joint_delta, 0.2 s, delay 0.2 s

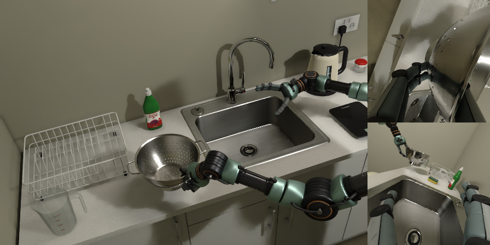R joints 17 28 68 113 -63 -26, 634 -268 1051, 60 79 -7, 74 -53 42, 126, tips 0 -75 146, 12 74 147, -12 74 147. L joints 44 10 61 24 -68 156, 767 279 1035, 61 -20 -77, 73 -24 64, 0, tips 0 9 145, 12 -5 146, -12 -5 146. Torso joints 825. Camera 276 1029 2021, 41 -66 -62, -88 -45 -10

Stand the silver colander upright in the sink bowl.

R509500516463491509483t500512500i500488500m500488500 L493492513509493476500t500480489i500515492m500516491
